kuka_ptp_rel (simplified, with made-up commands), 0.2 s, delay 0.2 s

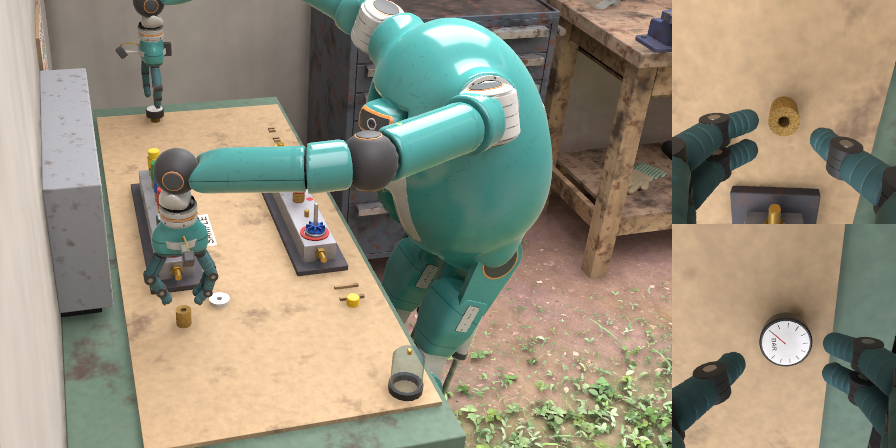R joints 113 87 -121 71 119 -70 89, 492 -546 76, 0 0 -100, -5 -100 0, 53, tips 0 -35 146, 12 34 147, -12 34 147. L joints 99 50 -81 53 -82 85 18, 633 269 71, 0 0 -100, 99 -12 0, 35, tips 0 27 145, 12 -25 147, -12 -26 147. Torso joints 457. Base. Camera 909 1496 973, -35 -78 -52, -92 39 5

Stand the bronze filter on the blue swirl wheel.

R: PTP_REL {A1 0.04, A2 0.04, A3 0.00, A4 -0.02, A5 -0.01, A6 -0.07, A7 -0.04}
R: GRIP(53.4)
L: PTP_REL {A1 0.00, A2 -0.05, A3 -0.01, A4 -0.08, A5 0.00, A6 0.01, A7 -0.03}
L: GRIP(35.2)
